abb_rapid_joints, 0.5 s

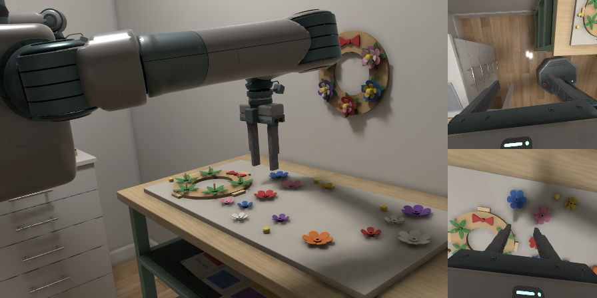R joints 94 27 -101 94 -87 80 -109, 634 -116 83, 0 0 -100, -9 -100 0, 63. L joints 17 113 -5 129 115 -86 34, 353 474 274, 0 0 -100, 0 -100 0, 128. Torso joints 682. Base. Camera -174 -881 401, 64 73 -23, 74 -67 -9
T_ROB_R: MoveAbsJ [94.0,27.4,-101.4,93.8,-87.0,79.9,-109.2], vmax, fine, tool0;
T_ROB_R: g_MoveTo 62.8;
T_ROB_L: MoveAbsJ [17.4,112.7,-5.3,129.1,115.0,-86.2,33.7], vmax, fine, tool0;
T_ROB_L: g_MoveTo 128.0;
Set_torso [682.0];
Set_base [0.0,0.0,0.0];

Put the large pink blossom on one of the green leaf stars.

T_ROB_R: MoveAbsJ [91.0,31.6,-101.9,87.7,-88.6,78.4,-121.6], vmax, fine, tool0;
T_ROB_L: MoveAbsJ [17.6,112.6,-5.5,129.1,115.0,-86.3,33.7], vmax, fine, tool0;
Set_base [0.0,0.1,0.0];
